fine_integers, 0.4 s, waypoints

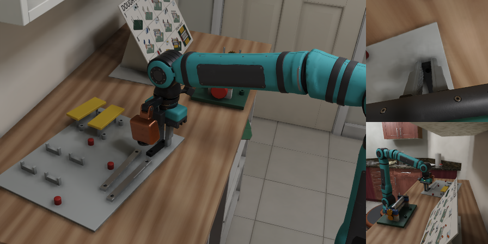R 632 -22 21, 0 0 -100, -100 7 0, 15. Camera 91 934 807, 38 -74 -55, -87 -49 6
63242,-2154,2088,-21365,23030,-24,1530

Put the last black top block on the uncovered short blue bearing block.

63241,-2417,3265,-21271,23133,-6,8
